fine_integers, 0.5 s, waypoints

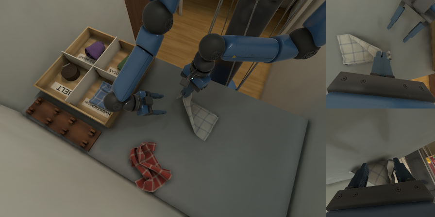R 428 -171 52, -56 54 -63, -77 -62 15, 65. L 367 -84 141, 28 -13 -95, -37 -93 2, 2. Base. Camera 664 9 731, -30 -22 -93, -50 86 -4
42813,-17120,5176,-23369,12197,12098,6513,36709,-8374,14085,29778,-5697,4588,206,0,0,0

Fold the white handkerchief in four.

42672,-17235,5052,-23877,11614,11953,6513,36302,-8403,13989,29025,-8317,4649,20,3,-6,0
